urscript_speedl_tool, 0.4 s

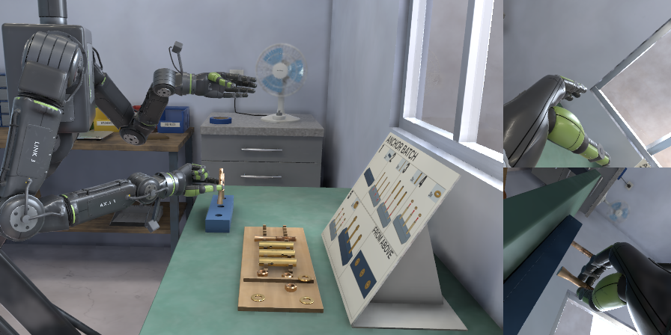R -81 349 1272, 98 6 17, -17 3 99, 6, tips 15 36 124, 23 57 125, 6 57 125, -10 43 56, -22 42 51. L -24 86 1422, 87 10 -48, -49 5 -87, 96, tips 15 12 123, 21 -106 124, 4 -106 125, -13 -107 122, -28 -104 102. Base. Camera 441, 0 23 97, 100 -2 0

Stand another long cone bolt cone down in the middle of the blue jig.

speedl(in_tool([0.013, 0.001, 0.003, 0.00, 0.00, 0.00]), a=5) # right
rq_move(255) # right
set_thumb([0.000, 0.000, 0.000]) # right
set_index([0.000, 0.000, 0.000]) # right
set_middle([0.000, 0.000, 0.000]) # right
set_ring([0.000, 0.000, 0.000]) # right
set_little([0.000, 0.000, 0.000]) # right
speedl(in_tool([0.000, 0.000, 0.000, 0.00, 0.00, 0.00]), a=5) # left
rq_move(0) # left
set_thumb([0.000, 0.000, 0.000]) # left
set_index([0.000, 0.000, 0.000]) # left
set_middle([0.000, 0.000, 0.000]) # left
set_ring([0.000, 0.000, 0.000]) # left
set_little([0.000, 0.000, 0.000]) # left
set_base([0.000, 0.000, 0.000])
